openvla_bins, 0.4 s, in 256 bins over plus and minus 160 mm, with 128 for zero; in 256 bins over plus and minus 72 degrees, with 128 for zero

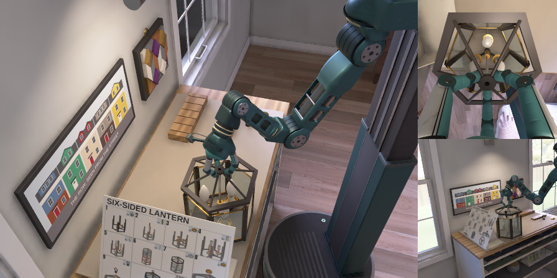R 34 98 1308, 3 70 71, 72 -51 47, 25, tips 0 -21 152, 18 10 152, -18 10 152. Base. Camera 2116, -3 -70 -71

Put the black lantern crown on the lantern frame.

128 141 140 128 129 128 17 128 128 128 128 128 128 128 128 128 128 128 128
